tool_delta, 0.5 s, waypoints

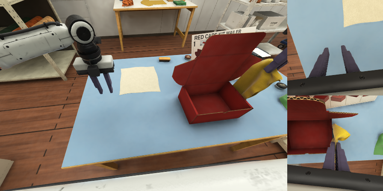R 471 241 317, 7 99 10, 100 -6 -3, 4. L -179 375 329, 0 100 0, 99 0 14, 36. Base. Head -6 52. Camera 488, 0 78 62, 100 0 0

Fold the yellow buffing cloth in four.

R493458516502495494497 L500500500 B500500500
